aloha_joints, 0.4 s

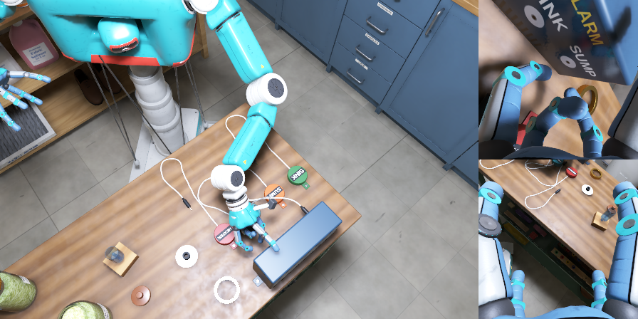R joints 38 54 -11 130 94 -71 111, 387 -142 328, 24 81 -54, 78 -49 -39, 126, tips 0 -73 123, 72 0 123, 0 72 123, -72 0 123. L joints 39 42 -32 75 14 -67 -98, 639 450 66, 61 38 -70, 38 63 68, 66, tips 0 97 106, 18 0 123, 0 17 79, -18 0 123. Torso joints 470. Base. Camera 885 437 1086, -44 -4 -90, -8 100 -1
[0.673, 0.740, -0.556, 1.313, 0.248, -1.170, -1.717, 0.52, 0.000, 0.097, 0.106, 0.018, 0.000, 0.123, 0.000, 0.017, 0.079, -0.018, 0.000, 0.123, 0.661, 0.940, -0.185, 2.278, 1.638, -1.239, 1.936, 1.00, 0.000, -0.073, 0.123, 0.072, 0.000, 0.123, 0.000, 0.072, 0.123, -0.072, 0.000, 0.123, 0.470, 0.000, 0.000, 0.000]

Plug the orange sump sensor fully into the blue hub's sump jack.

[0.572, 0.784, -0.588, 1.680, 0.247, -1.426, -1.673, 0.52, 0.000, 0.098, 0.106, 0.019, 0.000, 0.123, 0.000, 0.017, 0.079, -0.018, 0.000, 0.123, 0.661, 0.940, -0.185, 2.278, 1.638, -1.239, 1.936, 1.00, 0.000, -0.073, 0.123, 0.072, 0.000, 0.123, 0.000, 0.072, 0.123, -0.072, 0.000, 0.123, 0.470, 0.000, 0.000, 0.000]
